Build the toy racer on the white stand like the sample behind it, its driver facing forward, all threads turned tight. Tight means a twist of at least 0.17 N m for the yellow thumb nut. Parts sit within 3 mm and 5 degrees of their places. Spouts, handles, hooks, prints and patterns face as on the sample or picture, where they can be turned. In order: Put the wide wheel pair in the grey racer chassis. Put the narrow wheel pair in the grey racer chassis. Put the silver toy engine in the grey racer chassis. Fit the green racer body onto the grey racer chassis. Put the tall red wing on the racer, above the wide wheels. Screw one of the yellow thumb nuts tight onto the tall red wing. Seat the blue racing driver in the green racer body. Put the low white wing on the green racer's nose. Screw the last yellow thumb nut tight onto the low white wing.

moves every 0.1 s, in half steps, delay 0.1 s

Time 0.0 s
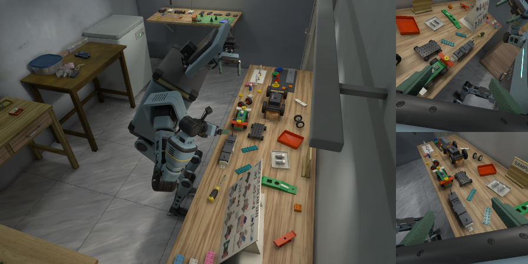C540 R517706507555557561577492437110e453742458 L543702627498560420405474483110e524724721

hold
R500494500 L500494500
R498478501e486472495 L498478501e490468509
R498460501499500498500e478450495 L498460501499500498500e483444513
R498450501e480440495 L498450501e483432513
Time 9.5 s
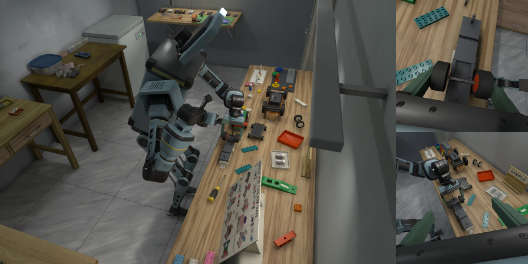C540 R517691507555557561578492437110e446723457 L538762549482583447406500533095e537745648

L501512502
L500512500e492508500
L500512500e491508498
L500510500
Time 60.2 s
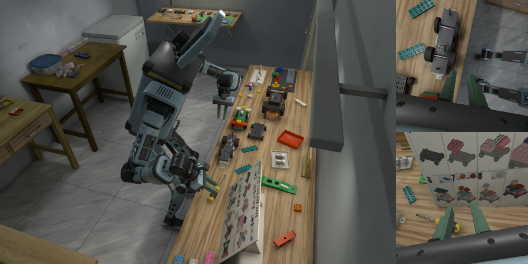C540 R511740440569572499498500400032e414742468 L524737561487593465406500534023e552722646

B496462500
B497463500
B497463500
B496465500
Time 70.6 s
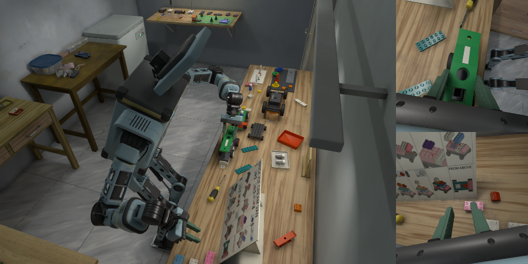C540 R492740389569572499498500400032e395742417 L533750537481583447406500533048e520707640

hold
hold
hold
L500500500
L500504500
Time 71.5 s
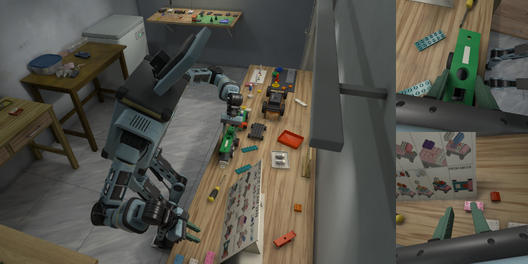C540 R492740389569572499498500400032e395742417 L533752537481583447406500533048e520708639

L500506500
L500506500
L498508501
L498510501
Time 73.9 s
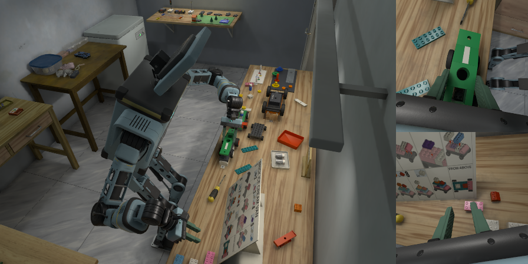C540 R492740389569572499498500400032e395742417 L533756537481583447406500533048e519710639

L498500501
L502500499
L504500501
L504502501
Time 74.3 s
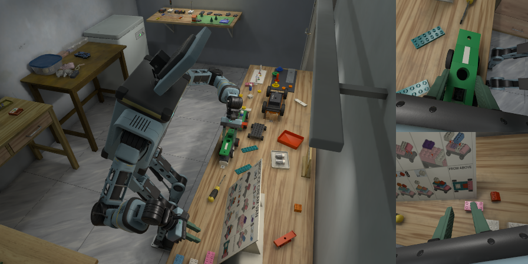C540 R492740389569572499498500400032e395742417 L533756537481583447406500533048e520710639

L502502501
L499502502
L497502503
L495500503
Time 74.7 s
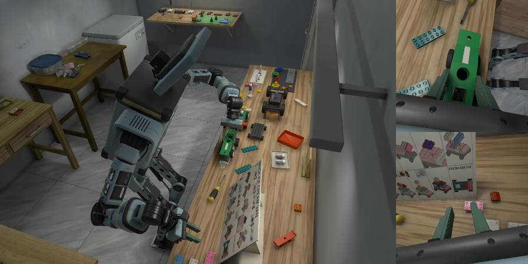C540 R492740389569572499498500400032e395742417 L533757537481583447406500533048e519710639

L499500502
L502500499
L504502499
L503502497
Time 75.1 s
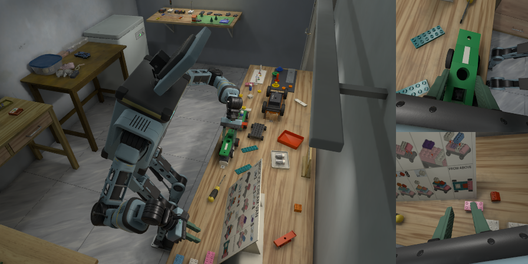C540 R492740389569572499498500400032e395742417 L533757537481583447406500533048e519710639

L502500499
L499500502
L497500505
L497502505
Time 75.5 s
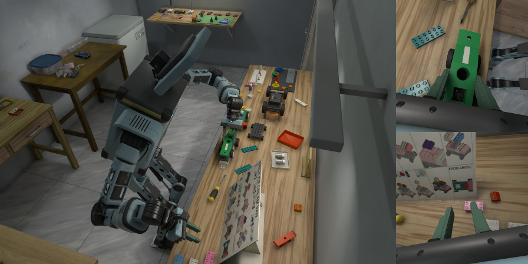C540 R492740389569572499498500400032e395742417 L533757537481583447406500533048e519711639

L501502504
L501502502
hold
L500500500
hold
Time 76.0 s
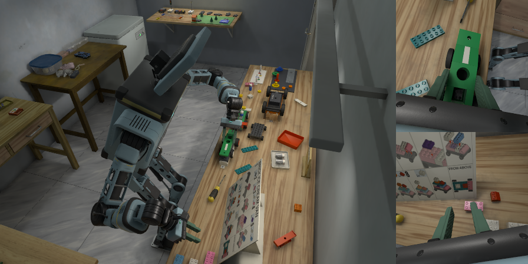C540 R492740389569572499498500400032e395742417 L533758537481583447406500533048e519711639

hold
L501500502
L501502502
L501506502
L501510502
L501512502
L501512502
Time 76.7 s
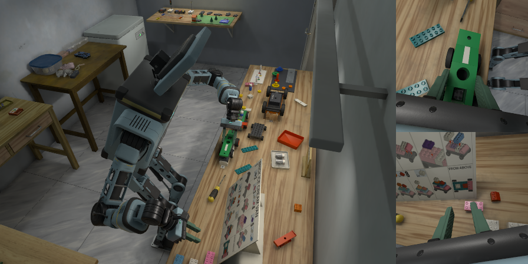C540 R492740389569572499498500400032e395742417 L533759537481583447406500533048e519711639

L501512502
L501512502
L500500500
hold
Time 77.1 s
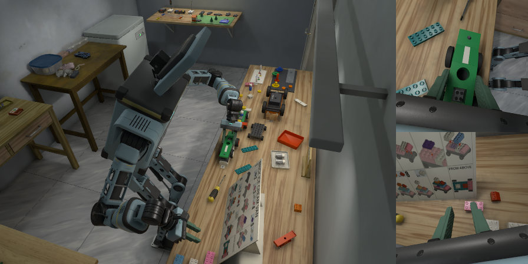C540 R492740389569572499498500400032e395742417 L533761537481582446406500533048e518712639

hold
hold
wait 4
L499500498
L500502500
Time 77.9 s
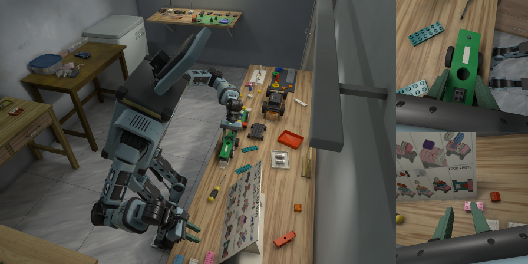C540 R492740389569572499498500400032e395742417 L533761537481583447406500533048e519712639

hold
L503502503502500499500
L503502505
hold
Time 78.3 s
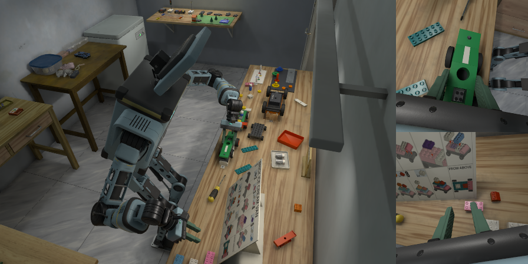C540 R492740389569572499498500400032e395742417 L533761537481583447406500533048e519712639

L501500502
L498500501
L498502501502502499500
hold
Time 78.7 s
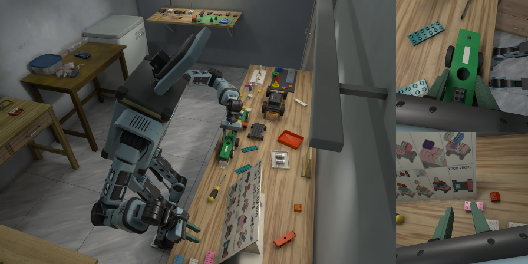C540 R492740389569572499498500400032e395742417 L533761537481583447406500533048e519712639

L500500500500500500500
L501500502500498500500
L502500501
hold
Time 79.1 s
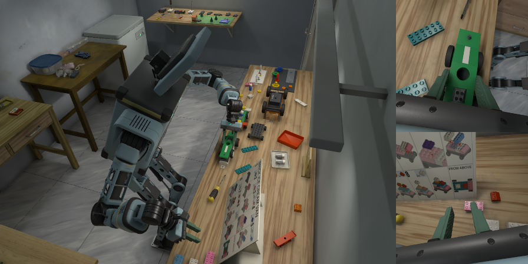C540 R492740389569572499498500400032e395742417 L533762537481583448406500533048e519712639

L501502502
L499502502500502500500
hold
hold
